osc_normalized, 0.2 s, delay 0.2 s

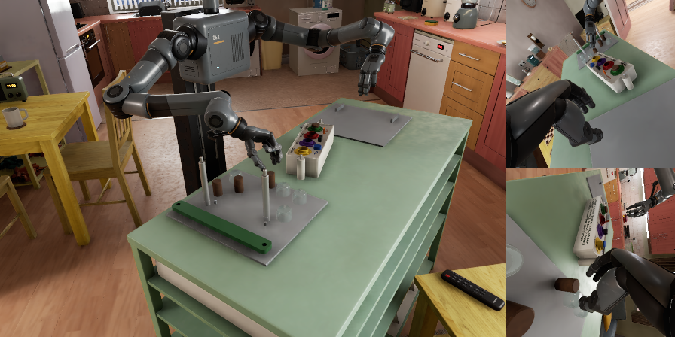R 538 -294 961, 58 -8 -81, 13 99 -1, 42, tips 17 18 124, 26 76 125, 6 76 125, -13 40 66. L 595 265 1050, 0 0 -100, -17 98 0, 43, tips 16 -17 124, 26 -76 125, 6 -76 124, -13 -40 66. Base. Camera 1159 -1085 1512, -57 66 -49, 77 63 -5

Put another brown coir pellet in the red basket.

[0.010, -0.005, -0.005, 0.042, 0.221, -0.010, 0.13, 0.000, 0.000, 0.000, 0.000, 0.000, 0.000, 0.000, 0.000, 0.000, 0.000, 0.000, 0.000, 0.000, 0.000, 0.000, 0.000, 0.000, 0.000, 0.10, 0.000, 0.000, 0.000, 0.000, 0.000, 0.000, 0.000, 0.000, 0.000, 0.000, 0.000, 0.000, 0.000, 0.000, 0.000]
